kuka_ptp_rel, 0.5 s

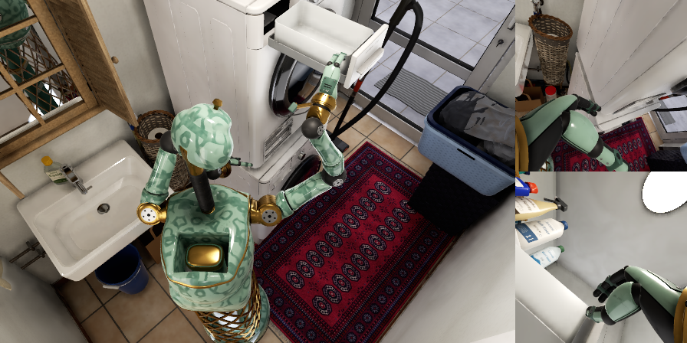R joints 143 61 119 95 38 78 -151, 308 -330 1650, 88 -43 -17, 15 -8 99, 17, tips 13 23 105, 18 53 106, 4 53 106. L joints 142 -15 46 127 39 39 72, 342 -61 1129, 33 -85 -42, -63 -52 58, 81, tips 13 10 103, 18 -89 104, 3 -90 105. Torso joints 835. Camera -458 -127 2267, 55 1 -83, 2 -100 0

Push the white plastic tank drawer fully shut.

R: PTP_REL {A1 -7.17, A2 20.08, A3 -3.78, A4 -3.01, A5 12.18, A6 -37.27, A7 -4.40}
R: GRIP(0.0)
R: SET_thumb({thumb_x 0.2, thumb_y 8.4, thumb_z -0.9})
R: SET_index({index_x 0.0, index_y -8.3, index_z -0.7})
R: SET_middle({middle_x 0.0, middle_y -7.3, middle_z -0.8})
L: PTP_REL {A1 -0.39, A2 0.43, A3 -0.48, A4 0.04, A5 -0.66, A6 -0.01, A7 0.00}
